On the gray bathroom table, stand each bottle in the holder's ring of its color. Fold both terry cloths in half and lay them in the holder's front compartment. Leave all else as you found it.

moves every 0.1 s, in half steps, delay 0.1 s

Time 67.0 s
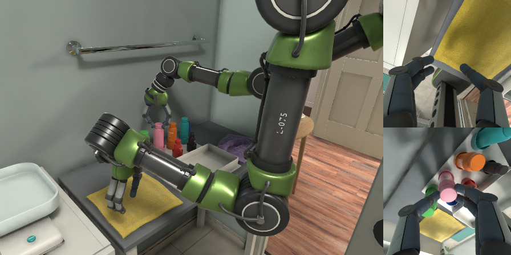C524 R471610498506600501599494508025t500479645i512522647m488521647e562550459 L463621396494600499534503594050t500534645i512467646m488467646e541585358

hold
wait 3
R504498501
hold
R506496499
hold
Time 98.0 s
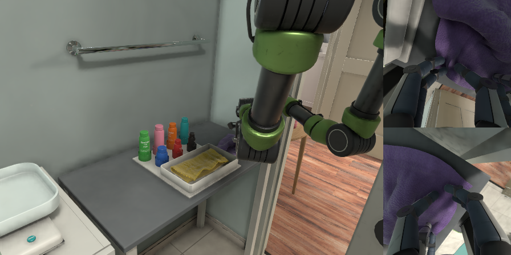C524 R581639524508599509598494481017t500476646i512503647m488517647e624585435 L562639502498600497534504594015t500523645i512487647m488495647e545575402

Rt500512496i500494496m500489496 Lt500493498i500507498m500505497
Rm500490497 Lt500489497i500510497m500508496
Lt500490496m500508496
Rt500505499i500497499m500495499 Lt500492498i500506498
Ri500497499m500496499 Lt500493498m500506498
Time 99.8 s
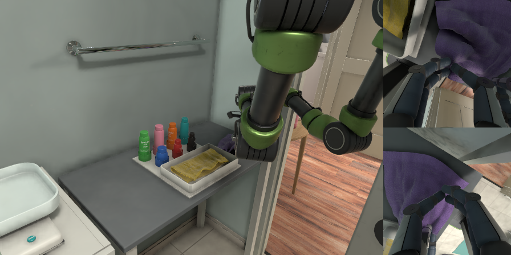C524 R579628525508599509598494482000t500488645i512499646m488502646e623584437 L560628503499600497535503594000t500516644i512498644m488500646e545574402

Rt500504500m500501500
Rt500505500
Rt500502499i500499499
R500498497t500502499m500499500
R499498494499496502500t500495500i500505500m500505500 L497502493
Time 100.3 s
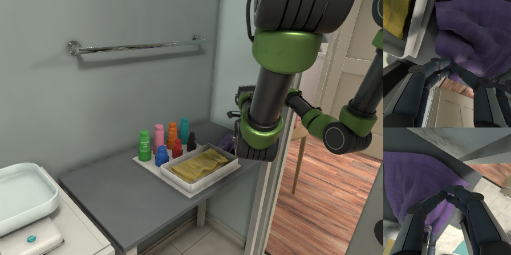C524 R579628525508599509598494482000t500492645i512503646m488504646e623584437 L560628503499600497535504594000t500516644i512498644m488500646e545574403

R499498492497494500500t500485501i500513501m500517501 L495508489500498500500
R498498486496490502500t500480500i500518500m500522500 L492514484
R496498482493486503500t500484500i500519500m500519500 L490520480500496500500
R496498478490482503500i500514500 L487524476500496500500
R495498477490480503500 L487528474500494500500
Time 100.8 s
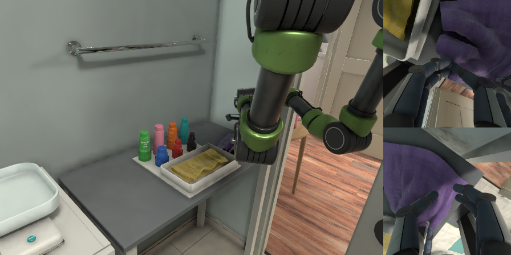C524 R578628523506600506599495488033t500473645i512522646m488525647e623584438 L559630501499600497533504594000t500516644i512498644m488500646e544575401

R495498479490482503500i500504500 L487526474
R494500481493484503500 L489524477500496500500
R496500485494488501500 L490516483
R497500488494490501500 L493512485
hold
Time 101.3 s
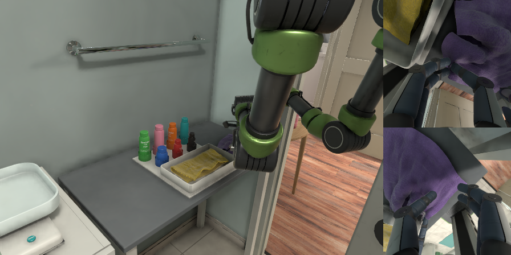C524 R577628519504600501600496502040t500471646i512528647m488528647e623584439 L556636496499600496530504595000t500516644i512498644m488500646e543578395

R501498496
hold
hold
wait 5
R498506496500496500500
R497516493500490500500 L498500496
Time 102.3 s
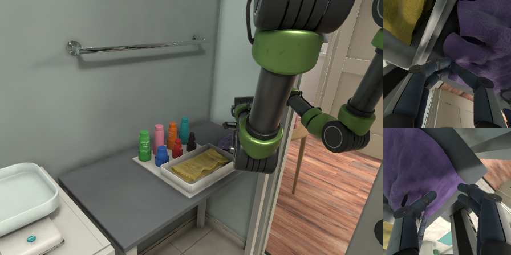C524 R577628519503600500600497503040t500471646i512528647m488528647e623584439 L556636496499600496530504595000t500516644i512498644m488500646e543578395

R494530491500482500500
R494538491502478501500
R494542491500482500500
R496540495501488498500
R498530496
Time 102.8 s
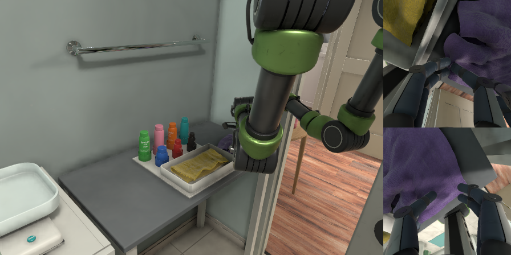C524 R576635518503600500599497516040t500471646i512528647m488528647e622584439 L556637496499600496530504595000t500516644i512498644m488500646e543578395

R500522497
hold
hold
L500498500
hold
hold
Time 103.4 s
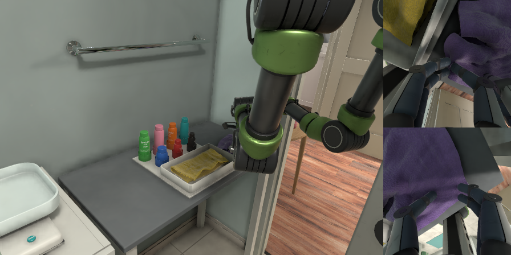C524 R576639517504600501598496517040t500471645i512528647m488528647e622584439 L556637496499600496530504595000t500516644i512498644m488500646e543578395

L500498497
Rt500504500i500496500m500496500
R500502497t500505500i500495500m500495500
R498502496
R496502495500500500500t500505500i500495500m500495500
R497502493t500505500i500495500m500495500
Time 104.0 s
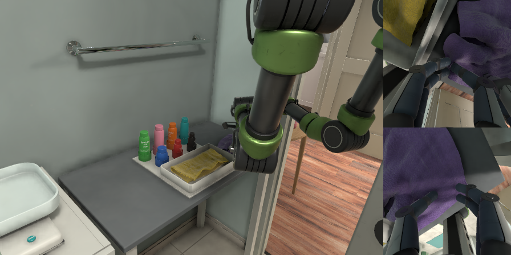C524 R576639517504600501598496517033t500474646i512524647m488524647e622584439 L556636496499600496530504595000t500516644i512498644m488500646e543578395

R496502492t500505500i500495500m500495500
R497502490t500506500i500495500m500495500
R497502490t500506500i500495500m500495500
R499502492t500506500i500495500m500494500
R499502492t500506500i500495500m500494500
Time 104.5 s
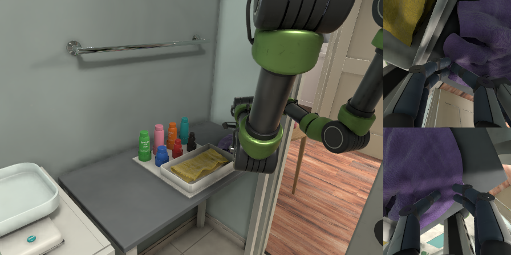C524 R575639517503600501599497517021t500480646i512517647m488518647e622584439 L556636496499600496530504595000t500516644i512498644m488500646e543578395

R497502490t500506500i500494500m500494500
R496502492t500507499i500494499m500493499
R496502492t500507499i500494499m500493499
R497502493t500507499i500494499m500493499
R497502493i500495500m500494500
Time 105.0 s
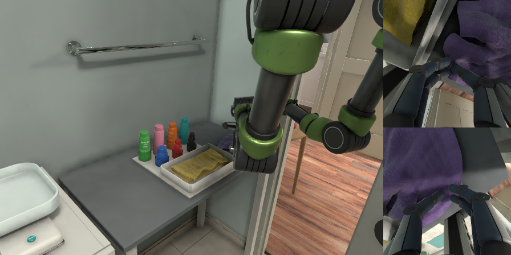C524 R574639516503600501599497517007t500487646i512510647m488512647e622584438 L556636496499600496530504595000t500516644i512498644m488500646e543578395

Rt500506499i500495500m500494499
Rt500501500i500495500m500493499
Ri500493500m500497499
Ri500493499
Rt500503499i500496498m500496498
R498502496t500507497i500493496m500492497
Rt500511495i500491495m500490496
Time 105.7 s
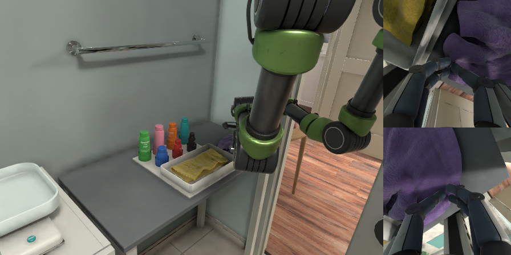C524 R574639515504600501598496517001t500489646i512506648m488508647e622584438 L556636496499600496530504595000t500516644i512498644m488500646e543578395

Rt500512495i500490495m500490496
hold
Rt500506497
hold
Ri500494497
Rt500498499i500501499m500501499
R501498498t500485502i500514501m500514501
R502498501t500482502i500518501m500523501
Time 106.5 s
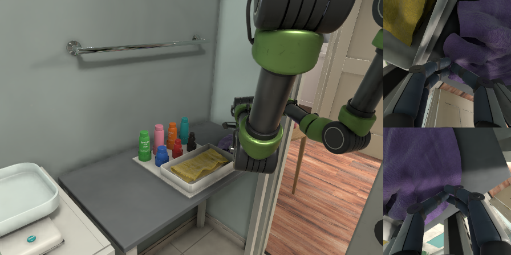C524 R574639515504600500598496517000t500494643i512503645m488504645e622584438 L556636496499600496530504595000t500516644i512498644m488500646e543578395

R505498503t500479502i500524501m500522501
R505500503t500483501i500522500m500519500
R505500503t500486501i500518500m500514500
R503500502t500489501i500507500m500505500
R503500502t500491501i500499501m500499501
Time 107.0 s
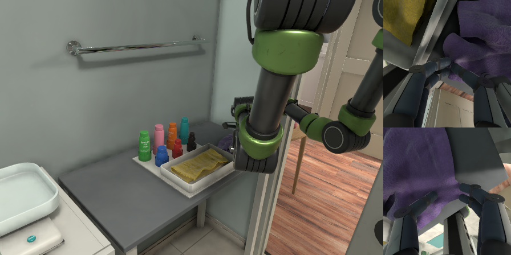C524 R575639516504600500598496517043t500472645i512532646m488532646e622584439 L556636496499600496530504595000t500516644i512498644m488500646e543578395

R503500502t500501500i500497500m500498500
R503500502t500508499i500495500m500495500
R504500505t500513497i500493498m500493498
R505500503i500493499m500493499
Rt500508499m500495499
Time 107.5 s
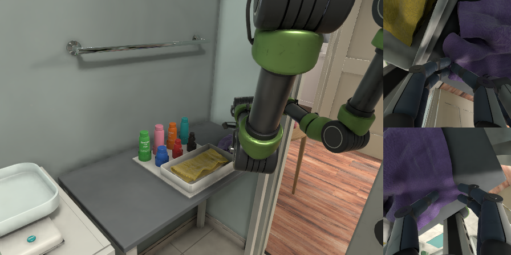C524 R576639517503600500598497517031t500478643i512527645m488526646e622584439 L556636496499600496530504595000t500516644i512498644m488500646e543578395

R503498500t500502501m500498500
hold
Ri500500501m500500501
Rt500499501i500501501
Rt500498501
hold
R500498497
R500492497t500498501m500501500 L500498497501498498500
R497486498500502500500
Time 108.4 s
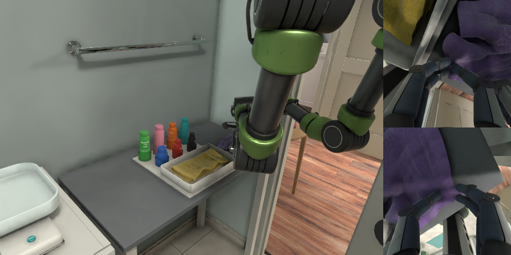C524 R576639518504600500598496517026t500480644i512524646m488523646e622584439 L556636496499600496530504595000t500516644i512498644m488500646e543578395

R489482495500504500500 L498496496
R484484491501506498500 L498496496502498501500
R480494490501506498500t500492500i500504500m500504500 L498496496
R480504490501508498500 L498496496500498500500
R484510491501506498500 L498496496500498500500
